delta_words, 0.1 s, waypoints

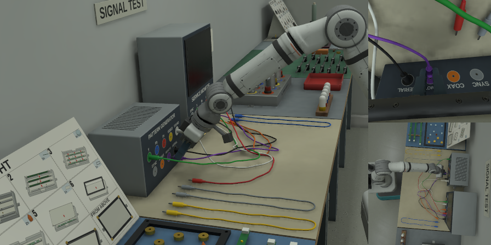R -53 571 1353, -55 81 20, -35 0 -94, 11. Camera 631, -2 33 94, 100 7 0

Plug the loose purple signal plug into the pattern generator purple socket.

R left 14 away 4 tipaway 0 close 11
